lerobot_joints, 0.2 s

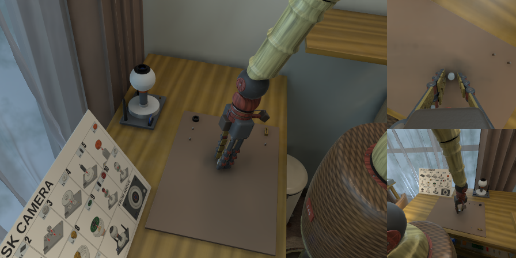R joints 28 0 69 91 32 14 -81, 431 -174 34, 17 6 -98, 37 -93 0, 33. Torso joints 272. Camera 541 537 829, -2 -72 -69, -100 -4 6
{"j1.pos": 28.5, "j2.pos": 0.2, "j3.pos": 69.4, "j4.pos": 91.2, "j5.pos": 32.5, "j6.pos": 14.4, "j7.pos": -81.4, "grip.pos": 25, "t1.pos": 271.5}

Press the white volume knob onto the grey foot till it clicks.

{"j1.pos": 28.4, "j2.pos": 0.4, "j3.pos": 69.2, "j4.pos": 91.3, "j5.pos": 32.3, "j6.pos": 14.4, "j7.pos": -81.1, "grip.pos": 6, "t1.pos": 271.5}
